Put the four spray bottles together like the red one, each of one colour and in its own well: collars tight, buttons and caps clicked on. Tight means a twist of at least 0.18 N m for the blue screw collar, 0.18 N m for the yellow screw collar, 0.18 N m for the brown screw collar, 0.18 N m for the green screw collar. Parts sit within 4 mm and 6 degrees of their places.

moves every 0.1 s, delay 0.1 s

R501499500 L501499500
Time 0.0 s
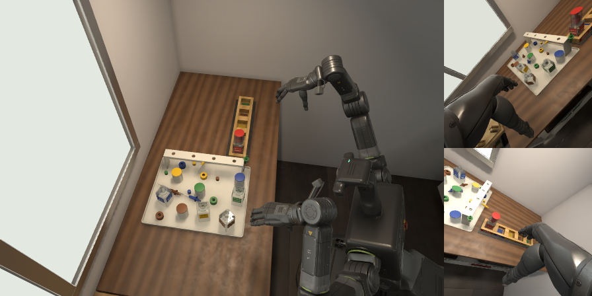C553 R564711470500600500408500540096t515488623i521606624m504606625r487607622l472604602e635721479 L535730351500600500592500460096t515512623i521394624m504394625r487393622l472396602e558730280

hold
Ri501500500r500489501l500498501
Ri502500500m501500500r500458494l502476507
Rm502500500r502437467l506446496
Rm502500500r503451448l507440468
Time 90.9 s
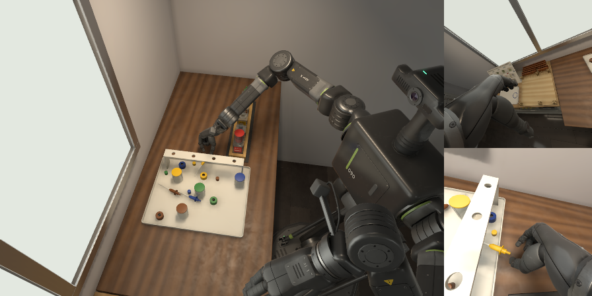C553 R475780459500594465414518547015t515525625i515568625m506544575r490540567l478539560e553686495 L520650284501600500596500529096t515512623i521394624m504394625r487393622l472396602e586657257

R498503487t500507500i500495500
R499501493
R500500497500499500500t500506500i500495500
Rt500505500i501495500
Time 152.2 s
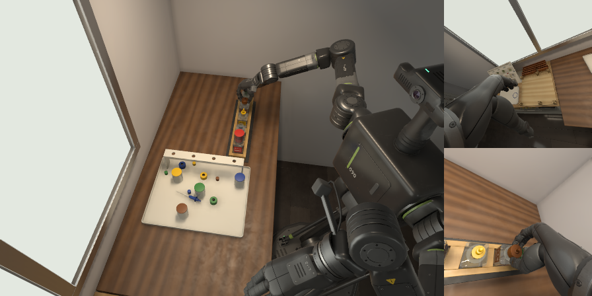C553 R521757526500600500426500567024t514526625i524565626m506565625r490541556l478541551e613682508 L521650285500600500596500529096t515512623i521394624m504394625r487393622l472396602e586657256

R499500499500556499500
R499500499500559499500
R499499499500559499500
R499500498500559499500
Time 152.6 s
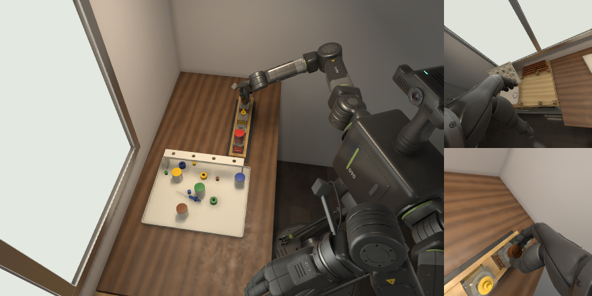C553 R521757526499600500495500600024t515526625i524565626m506565625r490543556l478541551e595685509 L521649285500600500596500529096t515512623i521394624m504394625r487393622l472396602e586657257

R500500498500559498500
R500499498499559499500
R500499498499559499500t503509498i499495499m500496499
R500500498499559499500t499500500i500499500m500499500e456494486
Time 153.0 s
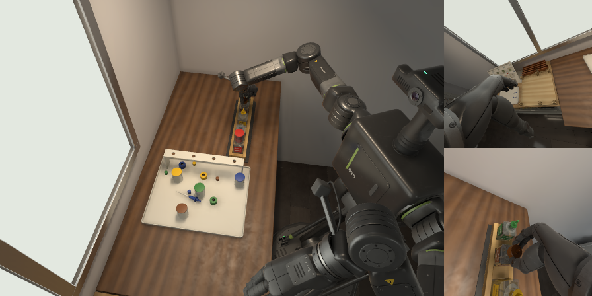C553 R521758526499600500570501571024t515525625i524565626m506565625r490543556l478541551e575683506 L520650284500600500596500529096t515512623i521394624m504394625r487393622l472396602e586657257

R500499498499548499500t500499500i500501500m500501500
R499499498499525500500t500499500i500502500m500502500
R500499498499495500500t501498500i500503500m500502500
R501498499500467500500i500503500m500502500
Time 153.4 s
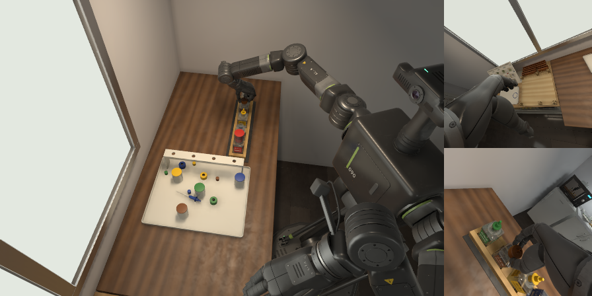C553 R520758526500600500597500526028t514523625i524567626m506567626r490543556l478541551e567682503 L520650285501600500596500529096t515512623i521394624m504394625r487393622l472396602e586657256

R502498499500449500500t501494499i500509499m500508499r500500503l500500502e534503511
R502499499500442500500t500494499i500509499m500509499r500499504l500499503e542507512
R501499499500442500500m500506500r500498507l501498506
R501499499500442500500i500502500e551507508 Le499500500
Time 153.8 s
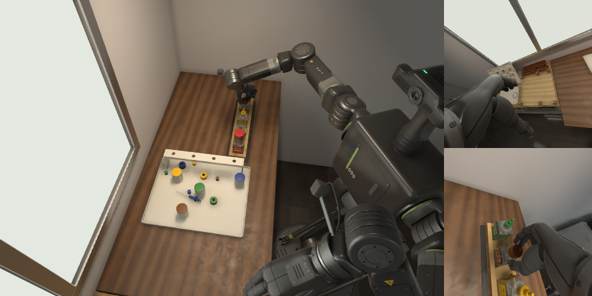C553 R521758526500600500555500583043t515518624i524576625m506575625r490542559l478541553e583684508 L520650284501600500596500529096t515512623i521394624m504394625r487393622l472396602e586657257

R501498499500443500500r499500503l500500503
R500499498500443501500t501500500r500500502l500500502
R501500499500443501500m501500500r500500502l500500502e553498499
R501499500500441501500t500501500
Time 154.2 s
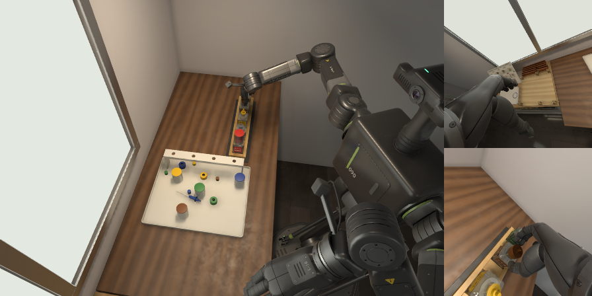C553 R521758526500600500476500597045t515517624i524577625m506576625r490541564l479540558e605685509 L520650285500600500596500529096t515512623i521394624m504394625r487393622l472396602e586657256

R501499500500445500500t500505500i500495500m500495500r500499501e536491495
R501499500500452500500
R500499500499459501500t500504500i500495500m500495500
R499498501499471502500t500504500i500495500m500495500e500475499
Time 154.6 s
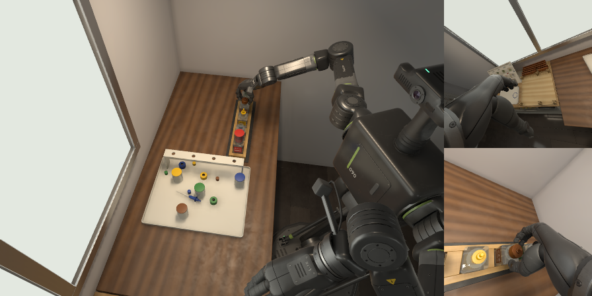C553 R521758525501600500416501554036t515521624i524572625m506572625r490540566l479540559e615679508 L521649285500600500596500529096t515512623i521394624m504394625r487393622l472396602e586657256

R499497502500486502500i500495500m500495500
Rt500503500i500495500m500495500
R499498500500499500500t500504500i500495500m500495500
R500499499t500499500i500494500m500498500
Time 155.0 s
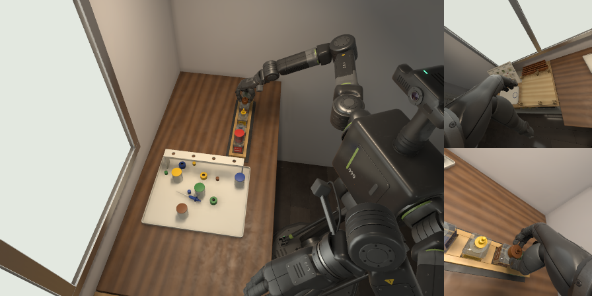C553 R521758526500600500407500537028t515523624i524566626m506566626r490540566l479540559e614675508 L520650285500600500596500529096t515512623i521394624m504394625r487393622l472396602e586657257

Rt500503499i499498499
Rt500510498i499497499m500496498r500501498l500500499
Rt501516496i499496498m500494497r500500497l501500497
Rt501512498m500495498r500500497
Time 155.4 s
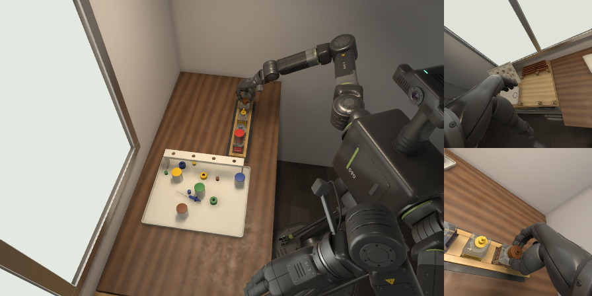C553 R521758526500600500407500536026t515524624i524565625m506565625r490540565l478540559e614675508 L520650285500600500596500529096t515512623i521394624m504394625r487393622l472396602e586657257

Ri499494498m500494498r500500497l501501498
Rt501511498r500500497l500500498
R500499499500510500500r500500497l500500498e503507500
R500500499500524500500t501512497r500500497l500500498
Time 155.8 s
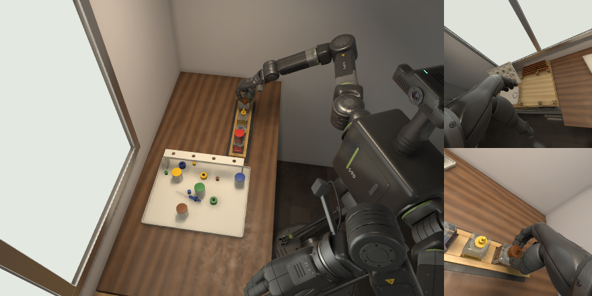C553 R521758526500600500407500537025t515525624i524565625m506565625r490540561l479540555e614676508 L520650285500600500596500529096t515512623i521394624m504394625r487393622l472396602e586657257

R500500499500534500500t501513497r500501497l500501498e498520501
R499499499500542500500i499493499m499493498l500501498 Le502498499
R499499499500549500500t501515496i499492498m499492497l500501498
R499499499500553500500r499501499
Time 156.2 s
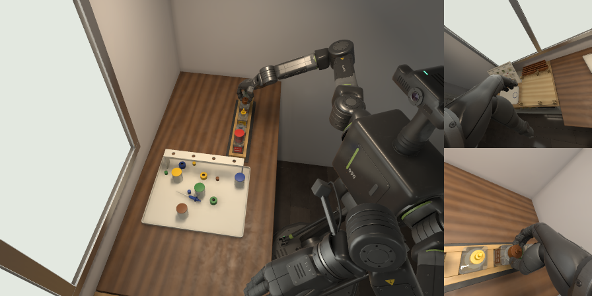C553 R521758526500600500438500578025t515525624i524565625m506565625r490541558l479541552e610682509 L521650285500600500596500529096t515512623i521394624m504394625r487393622l472396602e586656256

R499500499500555499500m500492497l500501499e455508503 Le499501500
R499500499500555499500r500501499
R500500498500555499500r500501499
R500499498500554499500
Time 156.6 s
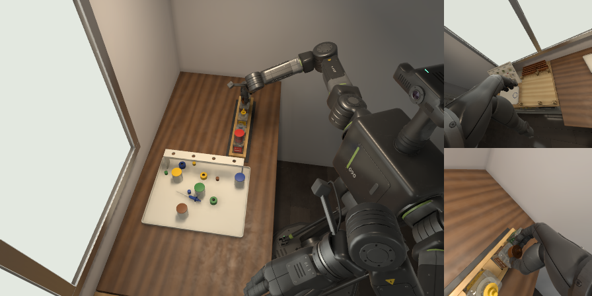C553 R521758526499600500511500599024t515525624i524564625m506565625r490542557l478542551e591684509 L520650285500600500596500529096t515512623i521394624m504394625r487393622l472396602e586657256

R500499498500554499500
R500499498499554499500
R500499498499554499500t502514497i499494499m500493498r500501500
R500499498499554500500t501506499i499497499m500497499
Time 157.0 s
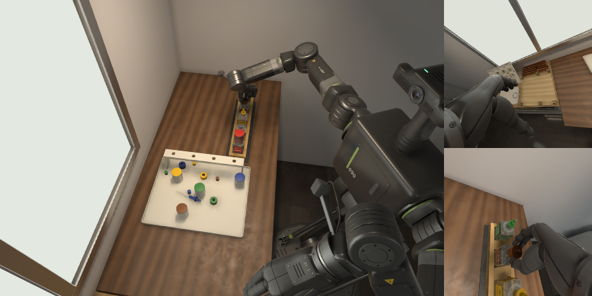C553 R521758526500600500577500564024t514525624i524564625m506565625r490542556l478542551e573683505 L520650285500600500596500529096t515512623i521394624m504394625r487393622l472396602e586657256

R500499498500554500500t500499500i500500499m500500499r500499500
R500499499500539500500t500499500i500501500m500501500r500499500
R500499499500518500500t500499500i500502500m500501500
R501499499500488500500t500498500i500502500m500502500
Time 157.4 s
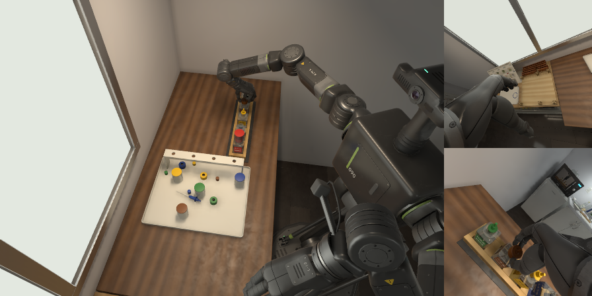C553 R521758526500600501600500505028t514523624i524566625m506567625r490542556l478542551e564683502 L520650285500600500596500529096t515512623i521394624m504394625r487393622l472396602e586657256

R501499499500462500500t500496500i500504500m500503500
R501499499500447500500t501493500i500509500m500509500r500500503l501498502
R501499499500442500500t501495500r500499504l500499503
R501499499500442500500t501498500i499505500r500499507l500498505e544505512 Le500500500
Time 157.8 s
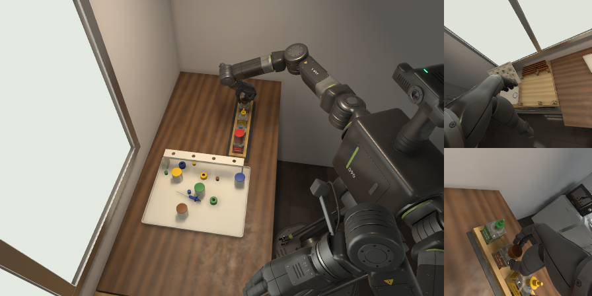C553 R521758526500600500582500557040t515518624i524573625m506574625r490542558l479541552e575682506 L520650284501600500596500529096t515512623i521394624m504394625r487393622l472396602e586657256

R502499499500442500500
R501499498500442501500r500499504
R501499499500443500500r500500502l500500502
R501498499500443500500r500500502e552501501
